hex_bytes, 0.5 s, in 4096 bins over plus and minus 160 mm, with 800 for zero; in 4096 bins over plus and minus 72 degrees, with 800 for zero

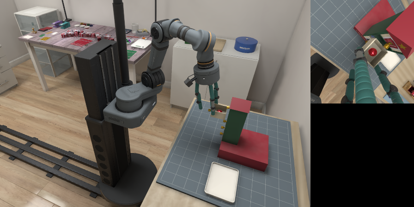R 243 594 753, 21 97 -9, 89 -23 -38, 67. Base. Camera 804, 0 61 79, 100 0 0

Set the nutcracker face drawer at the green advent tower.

7FF93E84C8027FC80D7C8800800800
